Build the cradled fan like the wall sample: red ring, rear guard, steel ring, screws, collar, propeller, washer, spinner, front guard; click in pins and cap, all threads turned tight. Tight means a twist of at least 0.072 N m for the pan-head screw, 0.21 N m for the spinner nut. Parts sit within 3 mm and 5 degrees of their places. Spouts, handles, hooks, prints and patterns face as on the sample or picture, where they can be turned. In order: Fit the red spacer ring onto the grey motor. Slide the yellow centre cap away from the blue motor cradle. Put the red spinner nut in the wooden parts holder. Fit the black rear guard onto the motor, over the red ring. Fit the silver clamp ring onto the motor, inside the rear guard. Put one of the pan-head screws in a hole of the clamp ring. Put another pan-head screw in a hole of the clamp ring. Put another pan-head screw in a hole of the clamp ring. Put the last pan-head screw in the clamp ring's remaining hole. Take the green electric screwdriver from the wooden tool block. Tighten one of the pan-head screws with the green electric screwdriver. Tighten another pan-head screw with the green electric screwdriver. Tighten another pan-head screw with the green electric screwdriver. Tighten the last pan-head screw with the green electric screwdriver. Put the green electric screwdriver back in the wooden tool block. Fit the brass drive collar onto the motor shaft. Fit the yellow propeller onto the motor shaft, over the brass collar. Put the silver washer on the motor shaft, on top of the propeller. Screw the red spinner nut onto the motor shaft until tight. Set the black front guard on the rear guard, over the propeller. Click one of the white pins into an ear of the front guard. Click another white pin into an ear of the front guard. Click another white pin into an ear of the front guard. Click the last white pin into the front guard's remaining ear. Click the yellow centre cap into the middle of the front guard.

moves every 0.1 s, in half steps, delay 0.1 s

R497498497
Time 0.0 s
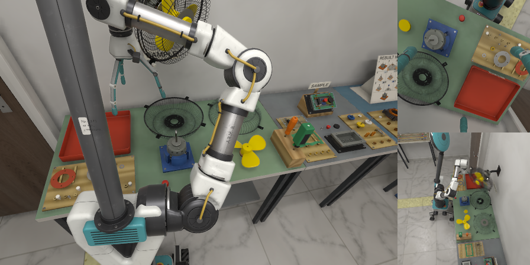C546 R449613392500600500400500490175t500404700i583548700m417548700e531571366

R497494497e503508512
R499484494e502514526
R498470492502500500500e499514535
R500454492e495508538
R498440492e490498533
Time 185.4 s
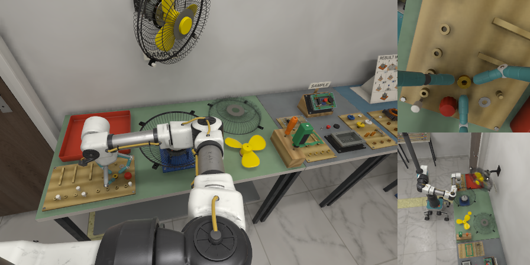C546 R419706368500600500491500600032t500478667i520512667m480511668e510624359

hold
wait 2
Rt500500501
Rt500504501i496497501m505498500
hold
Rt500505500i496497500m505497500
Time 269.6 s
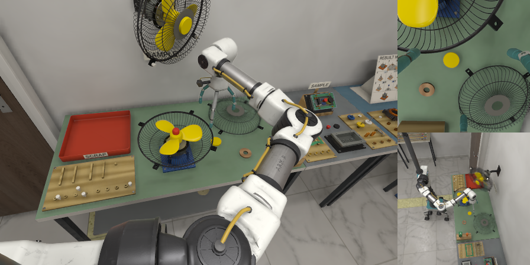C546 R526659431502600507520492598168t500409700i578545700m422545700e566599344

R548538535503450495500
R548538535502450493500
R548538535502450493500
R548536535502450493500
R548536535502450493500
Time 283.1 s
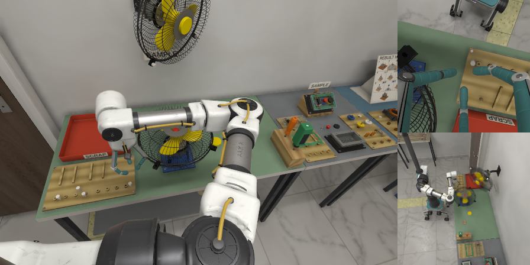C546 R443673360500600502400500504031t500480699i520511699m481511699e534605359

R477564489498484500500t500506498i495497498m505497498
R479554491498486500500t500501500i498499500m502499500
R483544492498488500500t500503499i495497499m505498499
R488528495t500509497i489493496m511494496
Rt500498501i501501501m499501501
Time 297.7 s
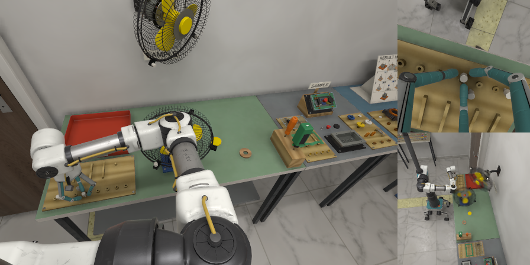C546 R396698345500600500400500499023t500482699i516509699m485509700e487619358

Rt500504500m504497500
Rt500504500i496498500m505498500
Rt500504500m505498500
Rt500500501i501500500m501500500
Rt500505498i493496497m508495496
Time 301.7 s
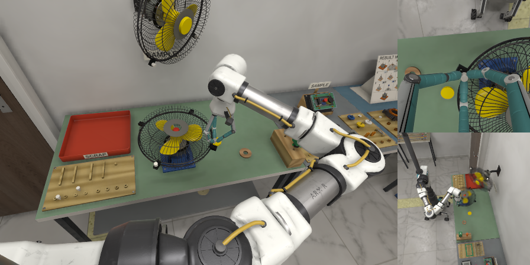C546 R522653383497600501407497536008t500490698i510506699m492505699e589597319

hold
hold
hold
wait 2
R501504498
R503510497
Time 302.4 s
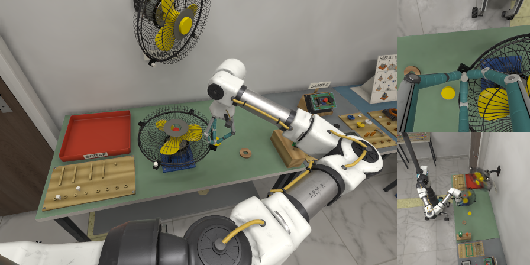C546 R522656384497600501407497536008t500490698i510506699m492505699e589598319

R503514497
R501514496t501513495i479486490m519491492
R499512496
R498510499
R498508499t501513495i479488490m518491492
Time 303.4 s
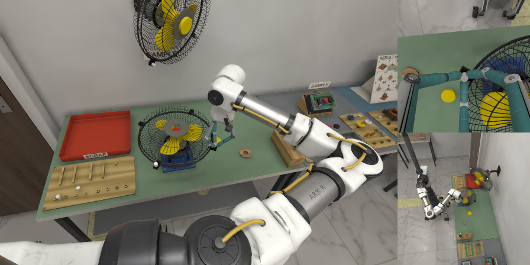C546 R523661384497600502407497536008t500490698i511506698m493505699e589600318

R505520495
R505522495
R505524495
R505524495t501513496m517490493
R503520495e506498490
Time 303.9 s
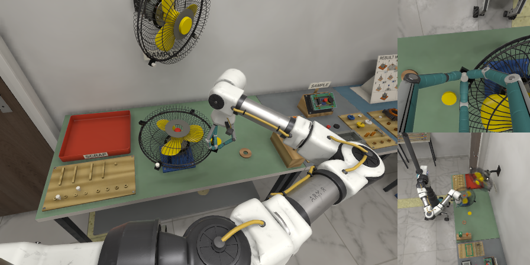C546 R524664383497600502407497536008t500490698i511506698m493505699e590601317

hold
R500512498
hold
hold
R499514496
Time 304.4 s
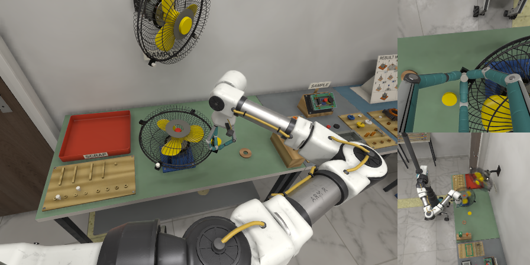C546 R524665383497600502407496536008t500490698i510506698m492505699e590600316

R499516496
R499520496
R499522496
hold
R498520499t500514495i481490493m519489491
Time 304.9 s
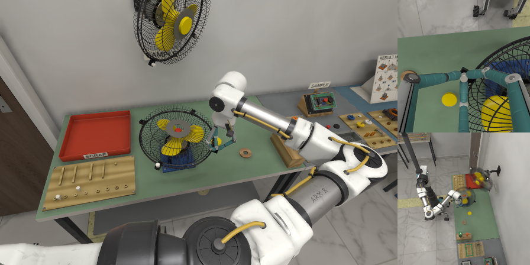C546 R525666383497600502407496536008t500489698i510505697m492504699e590600316

hold
hold
R497506497
R497500497
R494492500
R490486501
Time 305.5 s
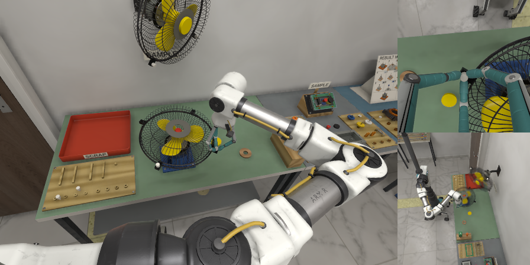C546 R524666383497600502407496536008t500489698i511505698m493504698e590601316

R488480501
R488478501
R490484501
Ri479488492
hold
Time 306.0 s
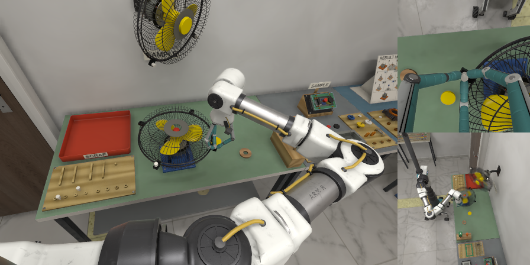C546 R523664384497600501407497536008t500490698i511506698m493505698e589600318

hold
R500496498t500510497i484491494m514491494
R500494498t500503499i495497498m505497498
R500486498t500499500i501500500m499500500
R501474498t500499500i501500500m499500500
R501458496t500498500i501500500m499500500
R499448496t500497500i501501500m498501500
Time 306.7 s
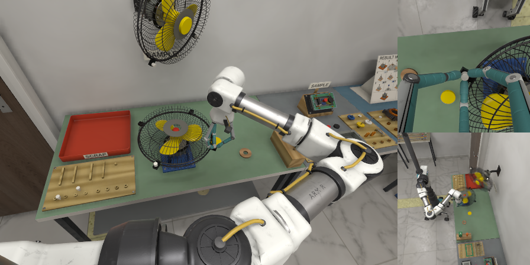C546 R523662384497600501407497536012t500488698i514507699m492506699e589600318

R497458497i501501500m496503500
R498474499t500498500m495503500
Rt500498501i500501500
Rt500498501i500501500m498501501
Rm499500501
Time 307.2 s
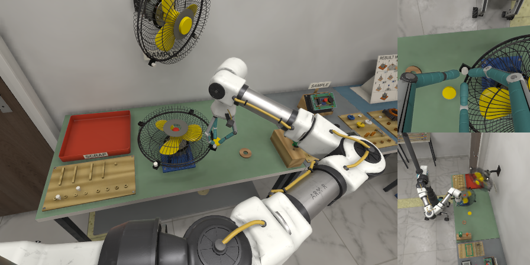C546 R523655384497600501407497536019t500484699i515508699m487509699e589598318

Rt500499500
R495494495t500498500i501501500m498500500
R473482492500496500500
R449468484500492500500
R416452478500488500500
R392446472500484500500e459476556
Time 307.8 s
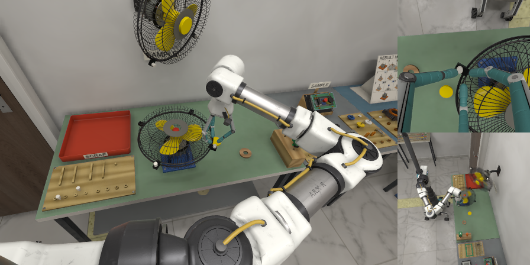C546 R519653383497600501406497534024t500481699i515509699m484509700e588597320

R374446468500482498500
R365452466500480498500
R359466464500478498500
R354478463500478500500
R352492461500478500500
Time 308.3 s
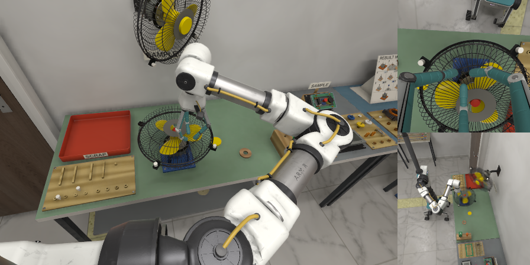C546 R494644377498600501402498522024t500481699i515509699m484509700e576593334

R352504461500480500500e409492573
R354518461500480500500e400502571
R356532462500480500500e399510565
R361544463500478500500e395520560
R363556465500478500500
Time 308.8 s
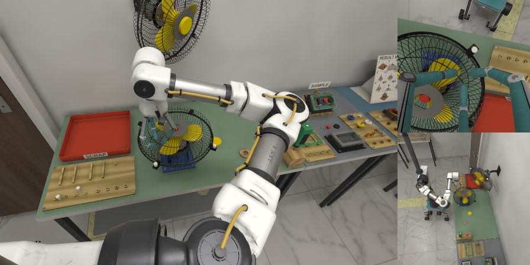C546 R466646370498600501400498508024t500481699i515509699m484509700e556592350

R367564464500478500500
R369568465500480500500
R369568465500480500500
R369570465500480500500
R369570465500480502500
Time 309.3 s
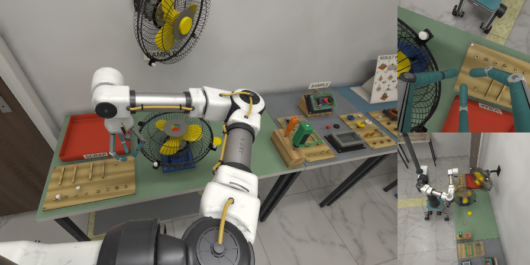C546 R440659364499600500400499493024t500481699i515509699m484509700e533598360

R369572465500478502500
R370572467502478501500e380536508
R369572465502478500500
R370570467502480500500
R372570467500480500500
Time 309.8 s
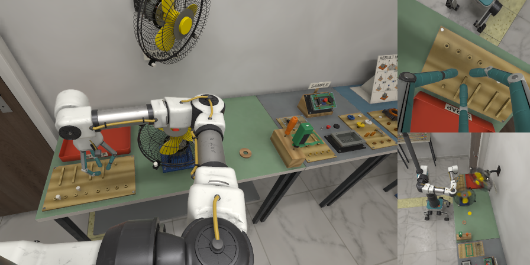C546 R414674357500600500402500479024t500481699i515509699m484509700e508605363

R381566468500482500500
R392558472500482502500
R411548475500486502500
R431536480502490501500
R457524486
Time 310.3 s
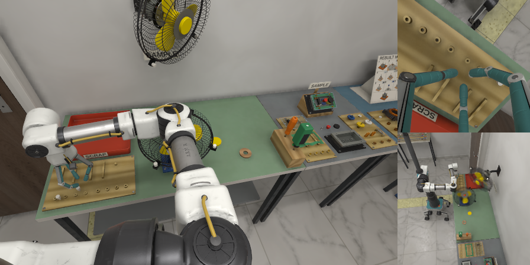C546 R392686352500600499405500467024t500481699i515509699m484509700e485612360

R477512491
R491502496500498502500
hold
hold
hold
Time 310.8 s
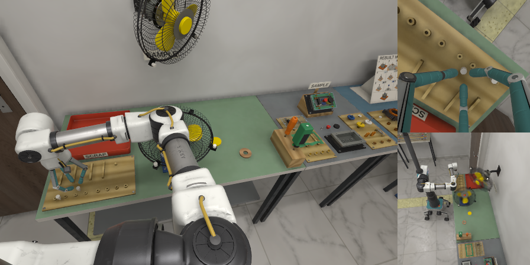C546 R388688351500600500406500465024t500481699i515509699m484509700e480614358

R500520498
R500540498
R500552498
R500548498
R499532496
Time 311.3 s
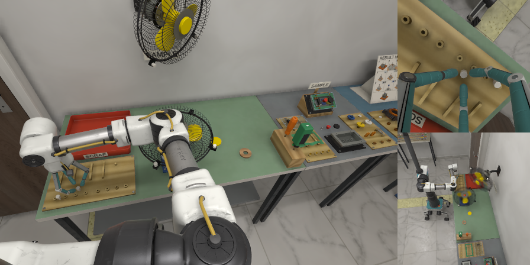C546 R388694351500600500406500465024t500481699i515509699m484509700e481616358

R499516496
hold
R500502498
hold
hold
hold
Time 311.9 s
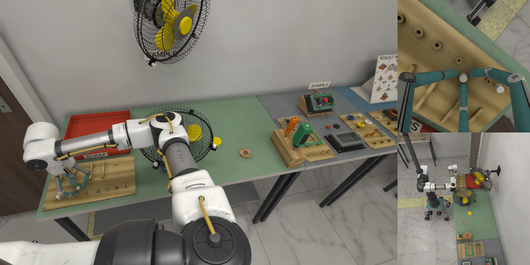C546 R388697351499600500406499465024t500481699i515509699m484509700e480619357

hold
Rt500505500i496498500m505498500
hold
Rt500505500i496498500m505497500
Rt500505500i496498500m505497500
Rt500505500i496498500m505497500
Rt500501500i499499500m502499499
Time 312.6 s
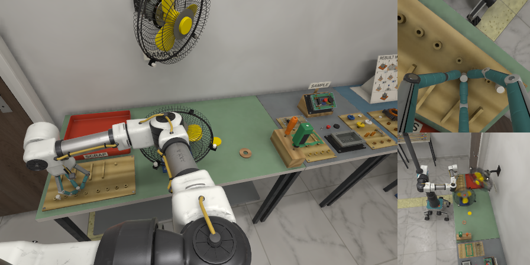C546 R388697351499600500406499465012t500488700i511507699m489506700e481619357

Rt500506497i492494496m509494495
Rt500512495i484490493m517490492
Rt500516493i480488490m521488490
Ri480489491
R500490498
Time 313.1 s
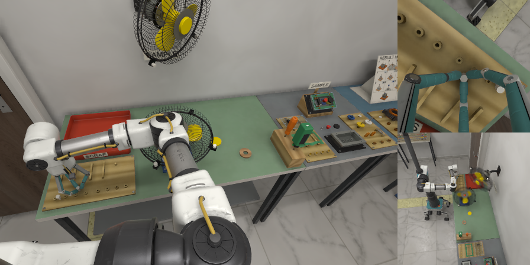C546 R388697351499600500406499465008t500490699i509506699m491505699e481619357

R500476500t500514495i481488491e499480504
R507458511500498498500
R519446524500496498500
R536438544500492498500
R551436563500490498500
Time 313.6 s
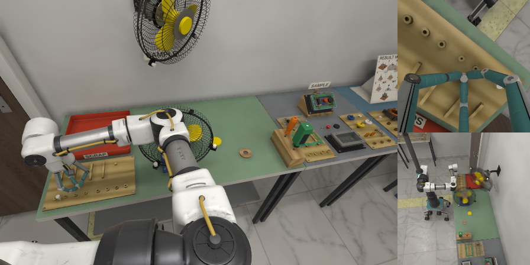C546 R390693352500600500406500465008t500490698i509506699m491505699e481615358

R564436581499488496500
R572436589499488496500
R576436594499486496500
R576436594499486496500
R576436594499486496500
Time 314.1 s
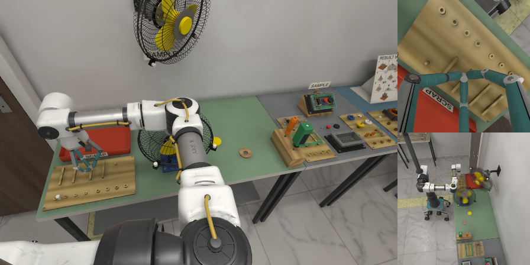C546 R402680368502600499409501458008t500490698i509506699m491505699e493607362

R576436594499486496500
R576436594499486496500
R576436594499486496500
R576436594499486496500e538458503
R574436595499486496500e531458500
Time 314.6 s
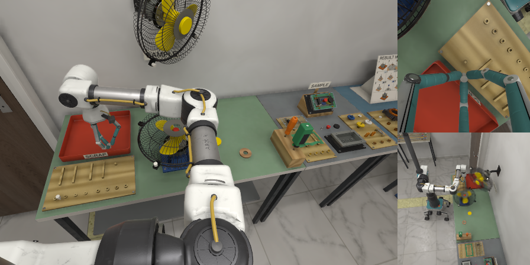C546 R417668387504600498414502449008t500490698i509506699m491505699e503600363

R576436594499486496500e527460499
R574436595499486496500e516462500
R572442589499486496500
R566452582500488494500
R555476562501490496500
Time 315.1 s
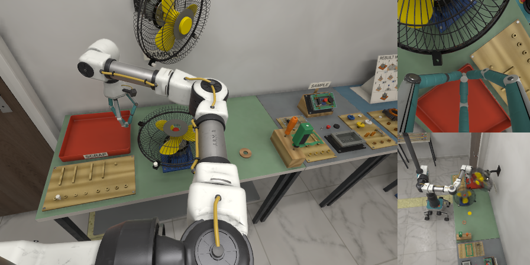C546 R433656406506600498419503441008t500490698i509506699m491505699e509592363

R541504539500494498500
R526520520
R514520507
hold
hold
